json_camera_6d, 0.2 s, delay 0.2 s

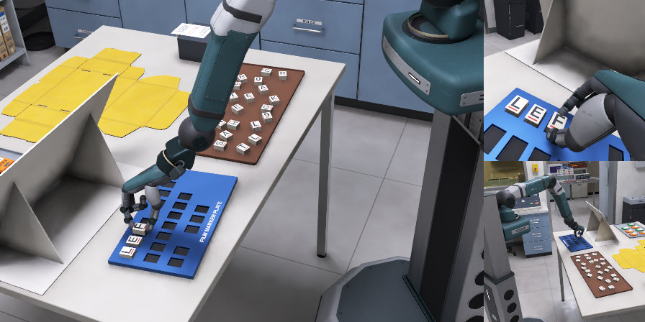R -217 135 1338, -6 97 24, -96 -12 24, 13, tips 15 26 124, 16 64 125, 7 45 62. Base. Camera 937, -5 -79 -61
{"arm": {"position": [-0.217, 0.135, 1.338], "rotation": [-0.256, 0.216, -0.942, -0.965, -0.119, 0.235], "gripper": 0.013, "thumb": [0.015, 0.026, 0.124], "index": [0.016, 0.064, 0.125], "middle": [0.007, 0.045, 0.062]}, "base": [0.000, 0.000, 0.000]}

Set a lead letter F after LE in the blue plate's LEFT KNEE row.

{"arm": {"position": [-0.217, 0.138, 1.340], "rotation": [-0.254, 0.220, -0.942, -0.965, -0.118, 0.233], "gripper": 0.000, "thumb": [0.016, 0.039, 0.121], "index": [0.017, 0.052, 0.121], "middle": [0.007, 0.045, 0.062]}, "base": [0.000, 0.000, 0.000]}
